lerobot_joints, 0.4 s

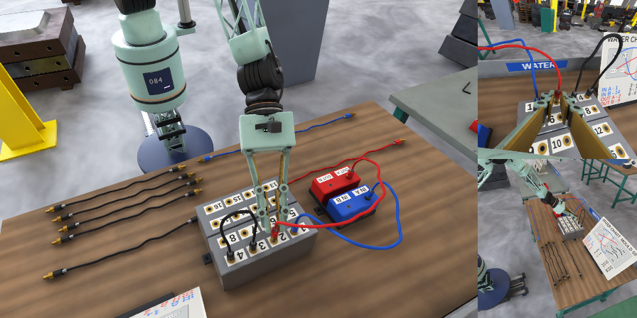R joints -12 50 97 -121 28 145, 1085 74 160, 74 -26 -61, -34 -94 -1, 16. Torso joints 153. Base. Camera 1355 -116 721, -63 26 -73, 41 91 -3
{"j1.pos": -11.5, "j2.pos": 50.4, "j3.pos": 97.2, "j4.pos": -120.6, "j5.pos": 28.3, "j6.pos": 144.9, "grip.pos": 9, "t1.pos": 152.7, "forward.pos": 0.0, "left.pos": 0.0, "turn_left.pos": 0.0}

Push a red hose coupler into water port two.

{"j1.pos": -11.4, "j2.pos": 51.3, "j3.pos": 97.3, "j4.pos": -122.4, "j5.pos": 28.6, "j6.pos": 146.7, "grip.pos": 0, "t1.pos": 152.7, "forward.pos": -0.1, "left.pos": -0.1, "turn_left.pos": 0.0}
